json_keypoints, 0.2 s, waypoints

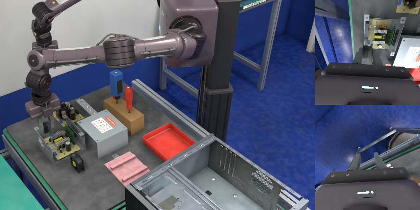R 630 -204 118, -1 -1 -100, -100 -7 1, 41. L 605 271 156, 2 -4 -100, -88 -47 0, 28. Base. Camera 389 1519 1183, -12 -78 -61, -99 14 2
{"right": {"points": [631.1, -203.0, 237.5, 660.3, -201.7, 117.3, 599.8, -205.9, 117.8]}, "left": {"points": [603.1, 276.5, 275.8, 584.2, 260.1, 156.0, 626.4, 282.7, 155.8]}, "base": [0.0, 0.0, 0.000]}

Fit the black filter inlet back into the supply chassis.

{"right": {"points": [630.2, -203.9, 237.6, 660.5, -202.3, 117.7, 600.0, -206.5, 117.6]}, "left": {"points": [602.5, 289.1, 264.8, 588.9, 275.1, 145.0, 620.2, 293.0, 144.8]}, "base": [-0.1, 0.2, 0.000]}
